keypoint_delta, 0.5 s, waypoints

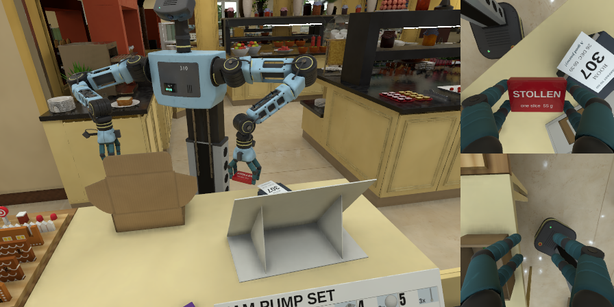R -513 515 1046, 0 100 0, -14 0 99, 47, tips 18 -32 131, 19 32 131, -19 31 131, -19 -31 131. L 41 563 950, 0 100 1, 88 0 -47, 79, tips 18 47 131, 19 -48 132, -19 -48 132, -19 48 132. Base. Camera 1491, -1 44 90, 100 3 0

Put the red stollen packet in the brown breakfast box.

R500500500499500504500500495t500500500i500500500m500500500r500500500 L289494487447500469548501528t500488500i500521500m500521500r500479500 B500500500
